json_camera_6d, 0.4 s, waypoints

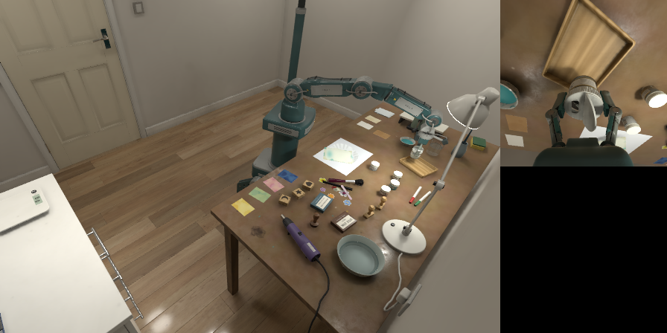R 875 -76 1453, -2 77 64, -46 56 -69, 47. Base. Camera 946, 3 -76 -65
{"arm": {"position": [0.875, -0.076, 1.453], "rotation": [0.887, 0.312, -0.340, -0.461, 0.561, -0.688], "gripper": 0.047}, "base": [0.000, 0.000, 0.000]}

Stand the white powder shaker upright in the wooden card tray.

{"arm": {"position": [0.885, -0.039, 1.471], "rotation": [0.891, 0.305, -0.336, -0.453, 0.564, -0.690], "gripper": 0.037}, "base": [0.000, 0.000, 0.000]}
